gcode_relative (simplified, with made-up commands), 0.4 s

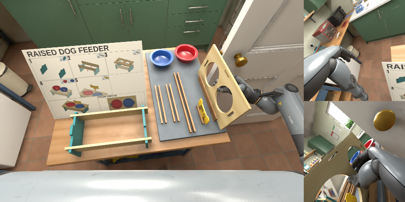R 487 -284 114, -13 99 0, 99 13 -1, 16, tips 17 29 123, 25 62 124, 6 62 125, -13 37 59. L 468 500 333, -1 0 -100, -71 -70 0, 96, tips 17 13 122, 29 -106 123, 6 -107 125, -18 -107 121. Base. Head 0 60. Camera 117 0 624, 50 0 -87, 0 -100 0

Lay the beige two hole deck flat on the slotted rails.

T1 G91 G1 X0.8 Y-2.8 Z50.3 A-2.9 B-0.4 C2.4 S1.4
